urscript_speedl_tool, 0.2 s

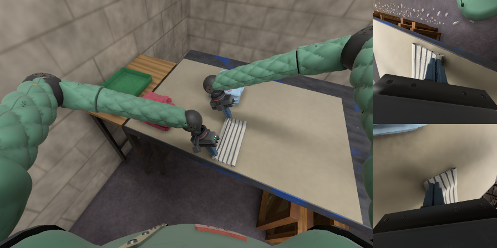R 230 667 574, 52 82 -24, 75 -57 -34, 2. L 127 667 352, 52 82 -24, -75 57 34, 3. Base. Head 0 52. Camera 1521, 0 79 61, 100 0 0

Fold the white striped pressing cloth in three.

speedl(in_tool([0.001, 0.017, -0.001, -0.03, 0.01, 0.01]), a=5) # right
rq_move(214) # right
speedl(in_tool([-0.002, -0.017, -0.004, 0.00, 0.00, 0.00]), a=5) # left
rq_move(214) # left
set_base([0.000, 0.000, 0.00])
set_head([0.00, 0.00])
